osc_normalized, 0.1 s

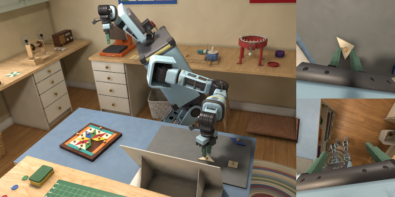R 390 -185 447, 0 0 -100, 0 -100 0, 110. L -64 692 53, 0 -1 -100, -84 -54 1, 26. Base. Camera 279 1712 971, -6 -87 -48, -99 11 -8

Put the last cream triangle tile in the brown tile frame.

[0.000, 0.000, 0.000, 0.000, 0.000, 0.000, -1.00, 0.000, 0.000, 0.000, 0.000, 0.000, 0.000, 0.52, 0.000, 0.000, 0.000]
